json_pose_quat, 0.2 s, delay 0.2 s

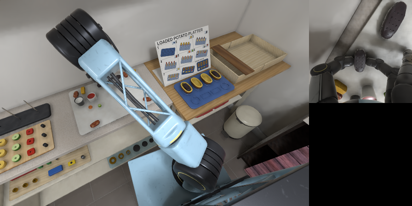R 783 290 13, 3 -3 -100, -74 -67 0, 27, tips 0 -28 157, 30 119 161, 0 22 159, -30 121 161. Camera 8 178 761, 54 -20 -82, -35 -94 0
{"arm": {"position": [0.783, 0.290, 0.013], "rotation": [0.007, 0.913, -0.408, 0.019], "gripper": 0.027, "thumb": [0.000, -0.028, 0.157], "index": [0.030, 0.119, 0.161], "middle": [0.000, 0.022, 0.159], "ring": [-0.030, 0.121, 0.161]}}

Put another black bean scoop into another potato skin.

{"arm": {"position": [0.781, 0.286, 0.045], "rotation": [0.007, 0.913, -0.408, 0.020], "gripper": 0.012, "thumb": [0.000, -0.025, 0.156], "index": [0.030, 0.107, 0.170], "middle": [0.000, 0.016, 0.158], "ring": [-0.030, 0.108, 0.169]}}
